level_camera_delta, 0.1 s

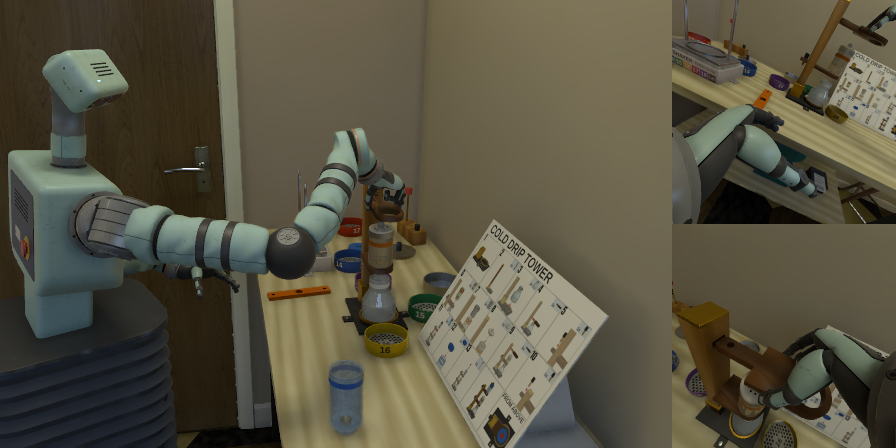R 109 465 1373, -9 90 43, 98 1 18, 38, tips 13 5 105, 13 73 105, 5 38 53. L -280 694 1413, 58 39 -71, -74 -11 -66, 81, tips 13 10 103, 18 -89 104, 3 -90 105. Base. Camera 1570, 0 35 94, 100 0 0

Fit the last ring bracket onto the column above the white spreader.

R500500504500500500485t501519499i500482499m500500500 L500500500 B500500500
